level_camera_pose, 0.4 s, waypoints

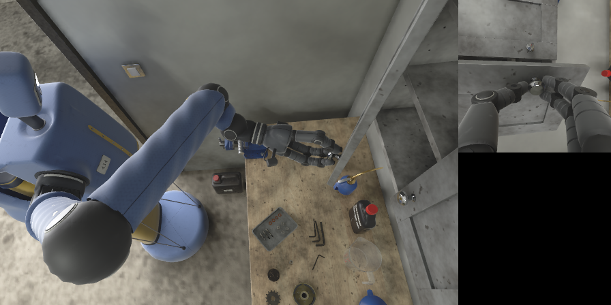R 178 667 318, 95 14 -28, -14 99 5, 22, tips 0 -22 175, 15 24 177, -15 21 178. Camera 1341, -12 89 45, 99 13 0
R545667329595514472486599505022t500500500i500500500m500500500

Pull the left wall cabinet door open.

R541666332594515468486599505008t500525489i500477492m500482493
